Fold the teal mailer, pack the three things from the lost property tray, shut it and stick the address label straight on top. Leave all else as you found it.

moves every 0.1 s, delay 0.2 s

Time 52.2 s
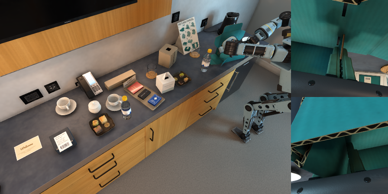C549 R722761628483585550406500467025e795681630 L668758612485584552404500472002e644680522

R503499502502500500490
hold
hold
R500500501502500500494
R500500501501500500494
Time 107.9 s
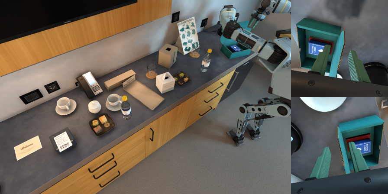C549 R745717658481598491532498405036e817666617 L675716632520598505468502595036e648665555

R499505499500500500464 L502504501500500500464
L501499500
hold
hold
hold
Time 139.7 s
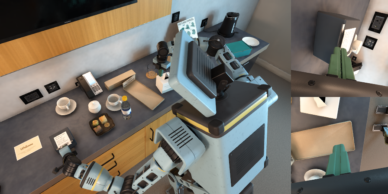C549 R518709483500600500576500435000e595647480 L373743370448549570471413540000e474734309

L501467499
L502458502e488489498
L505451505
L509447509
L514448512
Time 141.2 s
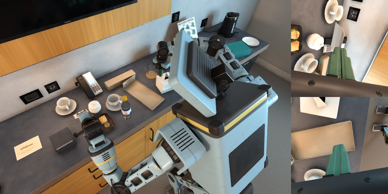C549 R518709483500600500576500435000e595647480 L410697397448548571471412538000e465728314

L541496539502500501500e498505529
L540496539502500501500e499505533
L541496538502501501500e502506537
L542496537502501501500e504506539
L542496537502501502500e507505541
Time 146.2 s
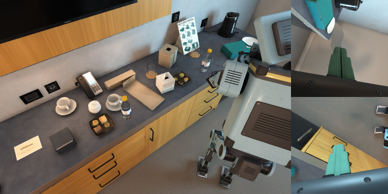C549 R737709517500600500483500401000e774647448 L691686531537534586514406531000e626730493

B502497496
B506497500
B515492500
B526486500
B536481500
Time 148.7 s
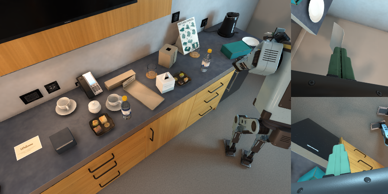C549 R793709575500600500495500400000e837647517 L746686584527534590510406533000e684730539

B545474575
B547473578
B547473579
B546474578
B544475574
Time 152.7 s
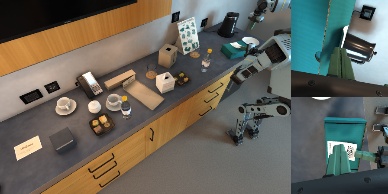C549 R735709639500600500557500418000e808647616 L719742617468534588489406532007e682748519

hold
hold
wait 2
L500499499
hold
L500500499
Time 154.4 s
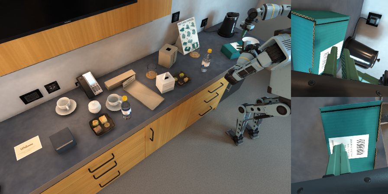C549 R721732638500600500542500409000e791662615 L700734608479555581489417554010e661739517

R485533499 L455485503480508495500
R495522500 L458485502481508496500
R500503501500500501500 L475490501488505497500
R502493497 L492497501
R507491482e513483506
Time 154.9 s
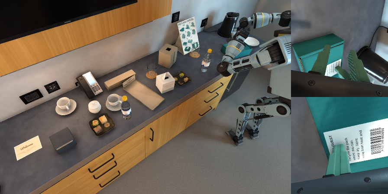C549 R712747637500600500534500406000e782672611 L677725609494581559493441580049e647725524

R512495468
R510507475
R504513491
R500504500
R500491498
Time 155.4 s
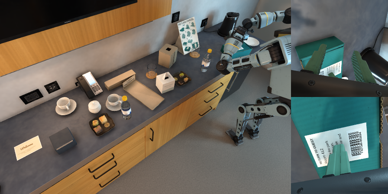C549 R716747627500600500534500406000e788668614 L676725609495582557493442581050e647725524

R506490482e507485502
R512496467
R510508474
R504514490
R500504499
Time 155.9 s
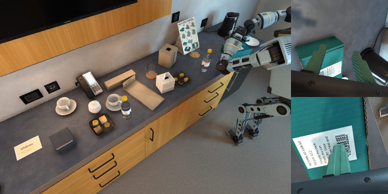C549 R719745618500600500534500406000e791663615 L676725609495582557493442581050e647725524

R501487502
R511475508
R521468514
R526466516e529478505
R527467516500500500540e529478504
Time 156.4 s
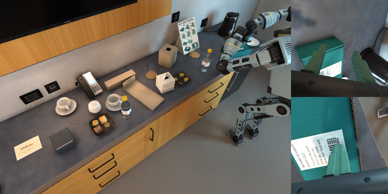C549 R722740619500600500534500406000e797659616 L676725610495582557493442581050e647725524

R527467517500500500540e529481502
R525468516500500499540e526482500
R515481510500501499540
R505494503
R500500500
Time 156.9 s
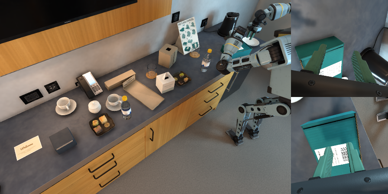C549 R736723628500600501534501406042e811650617 L676725610495582557493442581050e647725524

hold
hold
hold
hold
hold
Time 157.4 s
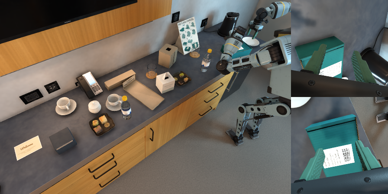C549 R737723628500600500533500406060e811650617 L676725610495582557493442581050e647725524

hold
hold
hold
hold
hold
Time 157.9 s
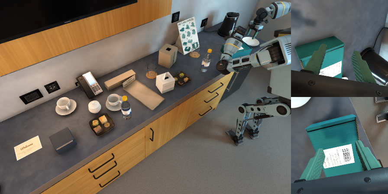C549 R737723628500600500533500406060e811650617 L676725610495582557493442581050e647725524

done
